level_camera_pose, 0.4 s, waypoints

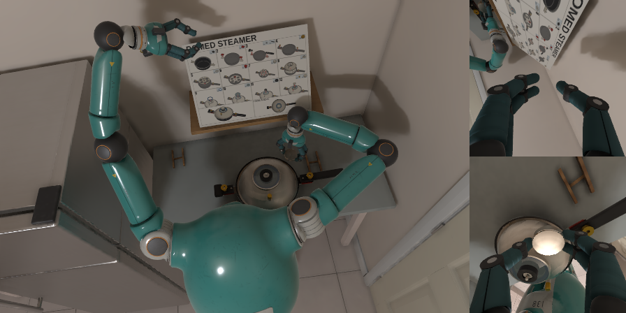R 85 1160 708, -8 100 -3, 89 6 -45, 43, tips 0 -30 145, 12 30 147, -12 29 146. L -197 621 783, 77 48 42, -19 -44 87, 26, tips 0 22 146, 12 -21 147, -12 -21 147. Base. Camera 2178, -10 85 52, 99 12 0
R521790427492600497589506455043t500500500i500500500m500500500 L451655446577548542481456587026t500500500i500500500m500500500 B500500500

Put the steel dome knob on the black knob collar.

R505784415505599484598498522028t500517495i500486496m500487497
